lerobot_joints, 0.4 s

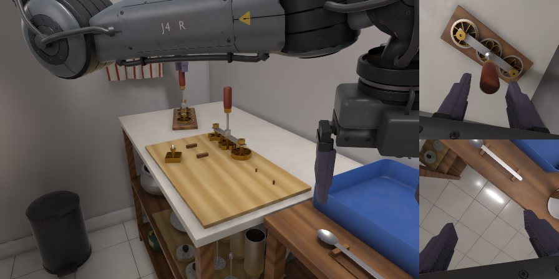R joints 20 1 21 82 15 -99 72, 529 -377 237, 9 13 -99, 96 -28 5, 94. L joints -45 116 -32 99 -10 9 141, 232 625 242, 0 0 -100, -51 86 0, 50. Torso joints 658. Base. Camera 347 -641 417, 0 92 -38, 100 -1 -3
{"right_j1.pos": 19.7, "right_j2.pos": 0.6, "right_j3.pos": 20.7, "right_j4.pos": 81.8, "right_j5.pos": 14.5, "right_j6.pos": -98.5, "right_j7.pos": 71.9, "right_grip.pos": 100, "left_j1.pos": -45.1, "left_j2.pos": 116.3, "left_j3.pos": -31.6, "left_j4.pos": 98.7, "left_j5.pos": -9.9, "left_j6.pos": 9.5, "left_j7.pos": 141.2, "left_grip.pos": 53, "t1.pos": 657.7, "forward.pos": 0.0, "left.pos": 0.0, "turn_left.pos": 0.0}

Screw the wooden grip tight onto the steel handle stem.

{"right_j1.pos": 19.7, "right_j2.pos": 0.6, "right_j3.pos": 20.7, "right_j4.pos": 81.8, "right_j5.pos": 14.5, "right_j6.pos": -98.5, "right_j7.pos": 71.9, "right_grip.pos": 100, "left_j1.pos": -47.8, "left_j2.pos": 112.7, "left_j3.pos": -27.0, "left_j4.pos": 96.3, "left_j5.pos": -12.7, "left_j6.pos": 9.1, "left_j7.pos": 143.9, "left_grip.pos": 11, "t1.pos": 657.7, "forward.pos": 0.0, "left.pos": 0.0, "turn_left.pos": 0.0}
